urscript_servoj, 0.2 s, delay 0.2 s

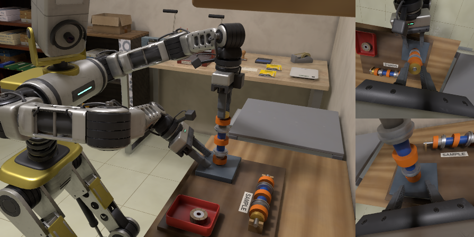R joints 99 12 -108 111 -141 75 101, 484 43 45, 76 16 -63, 21 -98 0, 54. L joints 110 9 -88 56 -76 105 -138, 522 50 201, 0 0 -100, 13 99 0, 29. Torso joints 332. Base. Camera 648 -786 554, -27 87 -41, 95 31 2
servoj([1.7205, 0.2100, -1.8823, 1.9416, -2.4616, 1.3161, 1.7707]) # right
rq_move(130) # right
servoj([1.9194, 0.1546, -1.5308, 0.9793, -1.3274, 1.8336, -2.4119]) # left
rq_move(188) # left
set_torso([0.332])
set_base([0.000, 0.000, 0.0000])

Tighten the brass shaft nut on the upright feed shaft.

servoj([1.7108, 0.2090, -1.8894, 1.9298, -2.4485, 1.3040, 1.7628]) # right
servoj([1.9135, 0.1514, -1.5216, 0.9731, -1.3456, 1.8399, -2.6057]) # left
rq_move(255) # left
